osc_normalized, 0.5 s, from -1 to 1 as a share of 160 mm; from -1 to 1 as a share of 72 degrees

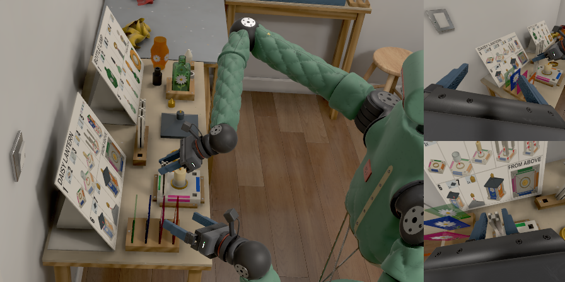R 762 -120 905, 82 -2 -57, -3 -100 0, 32. L 717 231 1038, 74 -67 -11, -64 -63 -43, 110. Camera 800 1238 2115, -10 -77 -63, -99 6 9

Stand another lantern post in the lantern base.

[0.079, -0.295, 0.345, 0.000, 0.000, 0.000, 0.41, -0.001, 0.003, 0.000, 0.000, 0.000, 0.000, -1.00]
